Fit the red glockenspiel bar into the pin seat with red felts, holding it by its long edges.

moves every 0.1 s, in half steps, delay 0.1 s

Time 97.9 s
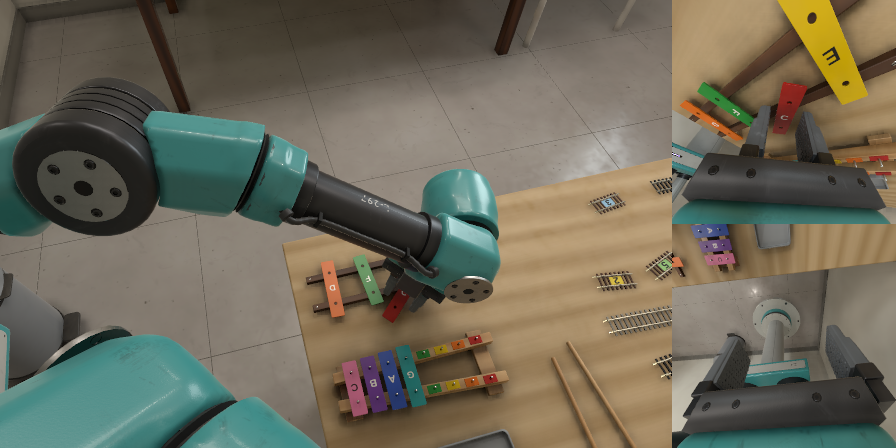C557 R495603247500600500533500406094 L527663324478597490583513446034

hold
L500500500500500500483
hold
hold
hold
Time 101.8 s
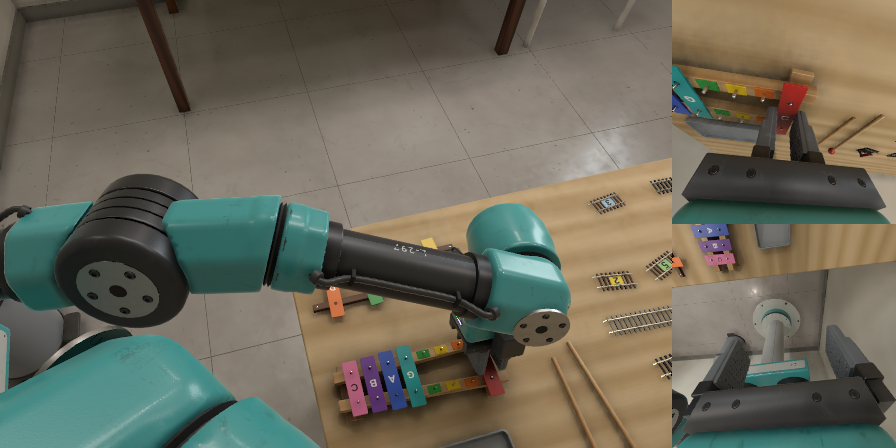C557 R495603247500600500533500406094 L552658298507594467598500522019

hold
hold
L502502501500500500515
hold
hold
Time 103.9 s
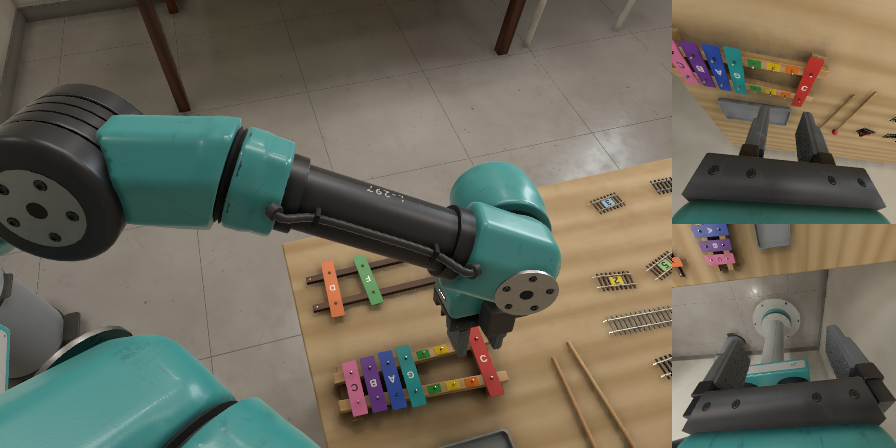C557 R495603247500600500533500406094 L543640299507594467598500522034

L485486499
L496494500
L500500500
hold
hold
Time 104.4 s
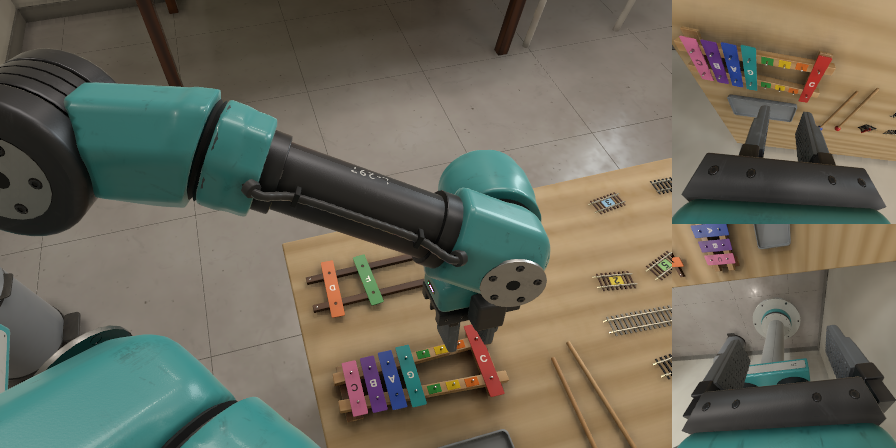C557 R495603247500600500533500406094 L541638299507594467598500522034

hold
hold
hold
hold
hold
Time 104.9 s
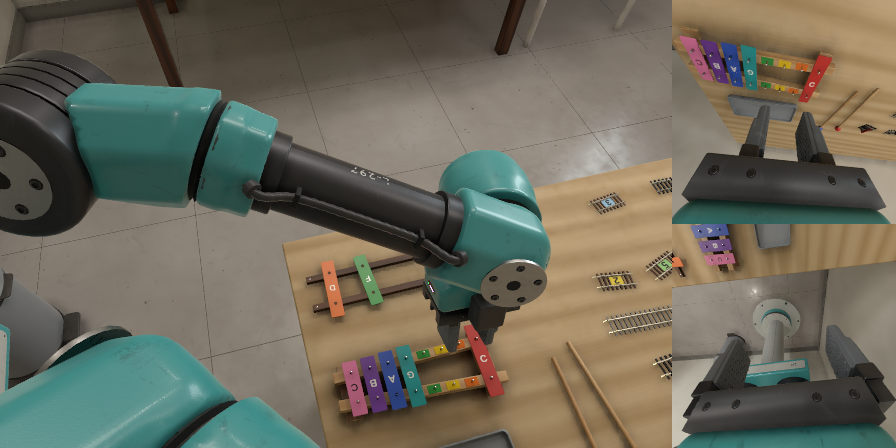C557 R495603247500600500533500406094 L541638299507594467598500522034

done
